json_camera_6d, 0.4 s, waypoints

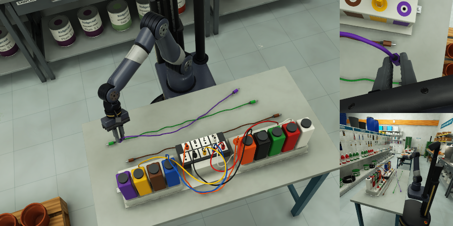R -216 110 1501, 13 85 52, -77 41 -49, 15. Base. Camera 1443, -10 -54 -83
{"arm": {"position": [-0.216, 0.110, 1.501], "rotation": [0.625, 0.335, -0.705, -0.770, 0.411, -0.488], "gripper": 0.015}, "base": [0.000, 0.000, 0.000]}

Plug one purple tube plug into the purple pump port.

{"arm": {"position": [-0.214, 0.166, 1.465], "rotation": [0.274, 0.236, -0.932, -0.931, 0.308, -0.195], "gripper": 0.000}, "base": [0.000, 0.000, 0.000]}
